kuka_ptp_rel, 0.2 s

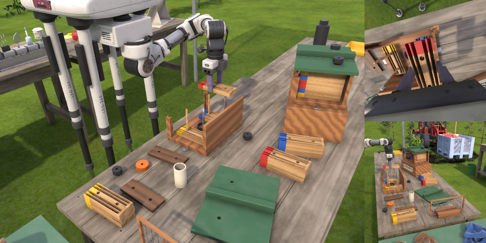R joints -88 103 68 131 66 98 133, 552 113 181, 0 0 -100, 0 100 0, 55. Torso joints 570. Base. Camera 1127 -766 672, -55 64 -53, 77 63 -5

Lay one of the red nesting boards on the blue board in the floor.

PTP_REL {A1 -0.21, A2 -0.73, A3 2.13, A4 1.14, A5 1.87, A6 -1.40, A7 -0.17}
GRIP(44.2)
SET_torso({t1 1.1})
